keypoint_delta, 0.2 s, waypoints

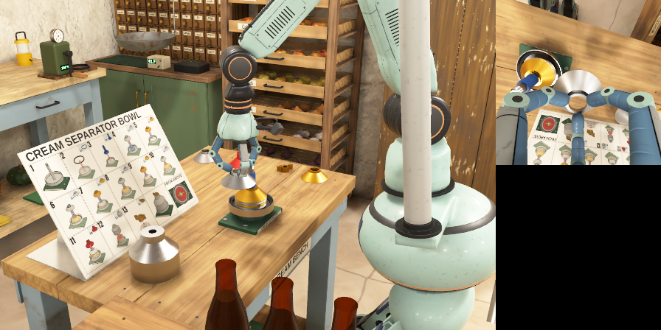R -25 486 1104, -1 100 0, -71 -1 -71, 27, tips 0 -22 133, 19 10 132, -18 10 132. Base. Camera 1480, 0 39 92, 100 0 0

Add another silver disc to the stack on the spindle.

R515485549492500492513500513t500509495i489493493m511493493 B500500500
